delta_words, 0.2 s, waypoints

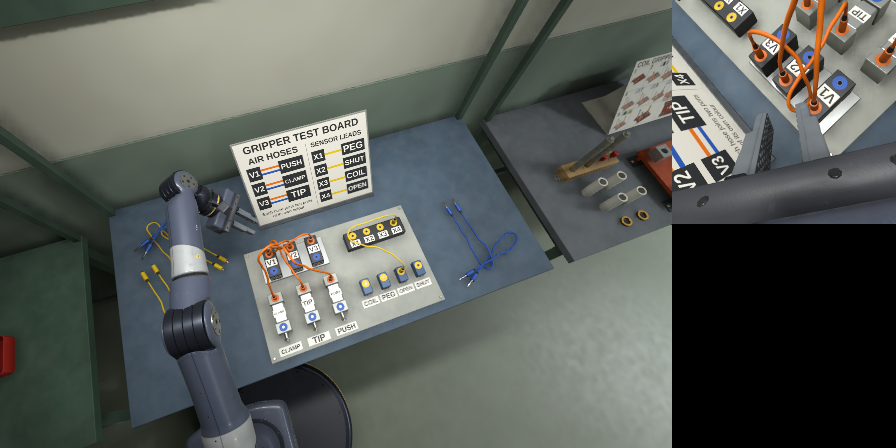R -212 890 364, 64 76 -12, -17 -1 -99, 25. Base. Camera 1086, 3 92 39, 100 -3 0

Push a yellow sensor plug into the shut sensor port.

R left 4 up 4 away 1 tipaway 0 B500500500
